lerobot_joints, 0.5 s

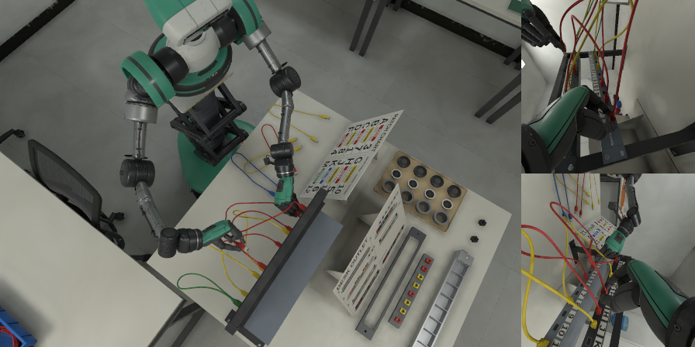R joints 58 46 -11 71 98 -84 -120, 637 -350 296, 79 21 -58, -25 97 1, 1, tips 16 36 124, 16 59 125, 7 45 63, -10 43 56, -22 41 51. L joints 65 1 -55 71 23 -45 -37, 677 -128 194, 79 9 -61, -17 98 -8, 2, tips 15 -34 124, 16 -57 126, 7 -45 63, -10 -43 56, -22 -42 51. Torso joints 229. Base. Camera 796 -414 1310, -26 25 -93, 70 71 0
{"right_j1.pos": 57.5, "right_j2.pos": 46.5, "right_j3.pos": -10.7, "right_j4.pos": 70.7, "right_j5.pos": 97.7, "right_j6.pos": -83.6, "right_j7.pos": -119.9, "right_grip.pos": 1, "right_thumb_x.pos": 15.6, "right_thumb_y.pos": 35.9, "right_thumb_z.pos": 124.3, "right_index_x.pos": 16.1, "right_index_y.pos": 59.1, "right_index_z.pos": 125.1, "right_middle_x.pos": 6.5, "right_middle_y.pos": 45.0, "right_middle_z.pos": 62.8, "right_ring_x.pos": -9.9, "right_ring_y.pos": 43.3, "right_ring_z.pos": 55.6, "right_little_x.pos": -21.8, "right_little_y.pos": 41.4, "right_little_z.pos": 50.9, "left_j1.pos": 64.5, "left_j2.pos": 1.5, "left_j3.pos": -54.9, "left_j4.pos": 71.4, "left_j5.pos": 23.4, "left_j6.pos": -44.6, "left_j7.pos": -37.4, "left_grip.pos": 2, "left_thumb_x.pos": 15.0, "left_thumb_y.pos": -33.8, "left_thumb_z.pos": 124.4, "left_index_x.pos": 16.4, "left_index_y.pos": -56.7, "left_index_z.pos": 125.8, "left_middle_x.pos": 6.6, "left_middle_y.pos": -44.6, "left_middle_z.pos": 62.9, "left_ring_x.pos": -10.0, "left_ring_y.pos": -43.4, "left_ring_z.pos": 55.7, "left_little_x.pos": -21.8, "left_little_y.pos": -41.8, "left_little_z.pos": 50.6, "t1.pos": 229.1, "forward.pos": 0.0, "left.pos": 0.0, "turn_left.pos": 0.0}

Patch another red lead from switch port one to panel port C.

{"right_j1.pos": 57.8, "right_j2.pos": 46.3, "right_j3.pos": -10.9, "right_j4.pos": 70.4, "right_j5.pos": 97.5, "right_j6.pos": -83.7, "right_j7.pos": -120.0, "right_grip.pos": 0, "right_thumb_x.pos": 18.0, "right_thumb_y.pos": 54.0, "right_thumb_z.pos": 118.0, "right_index_x.pos": 18.6, "right_index_y.pos": 42.1, "right_index_z.pos": 119.1, "right_middle_x.pos": 6.5, "right_middle_y.pos": 45.0, "right_middle_z.pos": 62.7, "right_ring_x.pos": -10.1, "right_ring_y.pos": 43.6, "right_ring_z.pos": 55.3, "right_little_x.pos": -21.0, "right_little_y.pos": 40.6, "right_little_z.pos": 51.6, "left_j1.pos": 65.0, "left_j2.pos": 1.6, "left_j3.pos": -54.5, "left_j4.pos": 69.9, "left_j5.pos": 25.3, "left_j6.pos": -43.7, "left_j7.pos": -38.6, "left_grip.pos": 0, "left_thumb_x.pos": 16.7, "left_thumb_y.pos": -54.1, "left_thumb_z.pos": 117.3, "left_index_x.pos": 19.6, "left_index_y.pos": -36.6, "left_index_z.pos": 117.1, "left_middle_x.pos": 6.5, "left_middle_y.pos": -44.6, "left_middle_z.pos": 62.9, "left_ring_x.pos": -10.1, "left_ring_y.pos": -43.6, "left_ring_z.pos": 55.5, "left_little_x.pos": -21.3, "left_little_y.pos": -41.3, "left_little_z.pos": 51.4, "t1.pos": 229.1, "forward.pos": 0.1, "left.pos": 0.0, "turn_left.pos": 0.0}
